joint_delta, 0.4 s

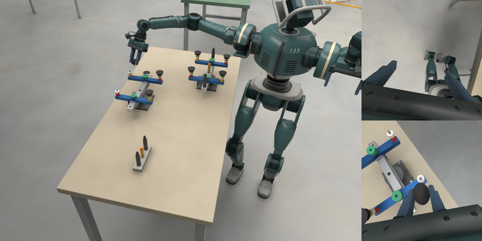R joints 71 101 -69 61 109 -68 144, 333 -755 179, 49 -6 -87, -11 -99 1, 31. L joints 3 123 30 120 -45 97 -139, 289 300 344, 0 0 -100, 0 -100 0, 110. Torso joints 406. Base. Camera 1501 198 1065, -65 -36 -67, -49 87 1

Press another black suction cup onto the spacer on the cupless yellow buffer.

R496435529441463497507488 L501499500501500501500500 B500500500
